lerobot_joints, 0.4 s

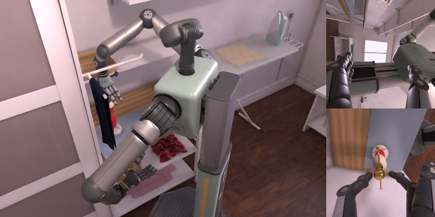R joints 121 10 -129 91 -57 30 3, 567 -72 1025, 0 0 -100, -97 25 0, 36, tips 0 -28 145, 23 98 134, 0 26 146, -23 103 129. L joints 40 57 -114 92 0 81 -156, 195 140 865, -32 -90 30, 19 26 95, 126, tips 0 76 145, 23 -74 147, 0 -74 147, -23 -74 147. Torso joints 766. Base. Camera -319 948 2004, 35 -69 -63, -90 -44 -2
{"right_j1.pos": 121.2, "right_j2.pos": 10.5, "right_j3.pos": -129.0, "right_j4.pos": 90.6, "right_j5.pos": -57.0, "right_j6.pos": 30.2, "right_j7.pos": 3.0, "right_grip.pos": 29, "right_thumb_x.pos": 0.0, "right_thumb_y.pos": -28.1, "right_thumb_z.pos": 144.9, "right_index_x.pos": 23.0, "right_index_y.pos": 97.6, "right_index_z.pos": 133.5, "right_middle_x.pos": 0.0, "right_middle_y.pos": 26.0, "right_middle_z.pos": 146.2, "right_ring_x.pos": -23.0, "right_ring_y.pos": 102.6, "right_ring_z.pos": 129.2, "left_j1.pos": 39.7, "left_j2.pos": 56.7, "left_j3.pos": -113.9, "left_j4.pos": 91.6, "left_j5.pos": -0.3, "left_j6.pos": 80.6, "left_j7.pos": -155.5, "left_grip.pos": 100, "left_thumb_x.pos": 0.0, "left_thumb_y.pos": 75.7, "left_thumb_z.pos": 144.9, "left_index_x.pos": 23.0, "left_index_y.pos": -74.1, "left_index_z.pos": 146.5, "left_middle_x.pos": 0.0, "left_middle_y.pos": -74.1, "left_middle_z.pos": 146.5, "left_ring_x.pos": -23.0, "left_ring_y.pos": -74.1, "left_ring_z.pos": 146.5, "t1.pos": 766.4, "forward.pos": 0.0, "left.pos": 0.0, "turn_left.pos": 0.0}

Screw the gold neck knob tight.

{"right_j1.pos": 120.2, "right_j2.pos": 11.0, "right_j3.pos": -127.7, "right_j4.pos": 90.2, "right_j5.pos": -58.7, "right_j6.pos": 29.6, "right_j7.pos": -29.1, "right_grip.pos": 29, "right_thumb_x.pos": 0.0, "right_thumb_y.pos": -28.7, "right_thumb_z.pos": 144.9, "right_index_x.pos": 23.0, "right_index_y.pos": 102.0, "right_index_z.pos": 129.1, "right_middle_x.pos": 0.0, "right_middle_y.pos": 25.6, "right_middle_z.pos": 146.1, "right_ring_x.pos": -23.0, "right_ring_y.pos": 101.6, "right_ring_z.pos": 129.9, "left_j1.pos": 39.7, "left_j2.pos": 56.7, "left_j3.pos": -113.9, "left_j4.pos": 91.5, "left_j5.pos": -0.3, "left_j6.pos": 80.6, "left_j7.pos": -155.5, "left_grip.pos": 100, "left_thumb_x.pos": 0.0, "left_thumb_y.pos": 75.8, "left_thumb_z.pos": 144.9, "left_index_x.pos": 23.0, "left_index_y.pos": -74.1, "left_index_z.pos": 146.5, "left_middle_x.pos": 0.0, "left_middle_y.pos": -74.1, "left_middle_z.pos": 146.5, "left_ring_x.pos": -23.0, "left_ring_y.pos": -74.1, "left_ring_z.pos": 146.5, "t1.pos": 766.8, "forward.pos": 0.1, "left.pos": 0.0, "turn_left.pos": 0.0}
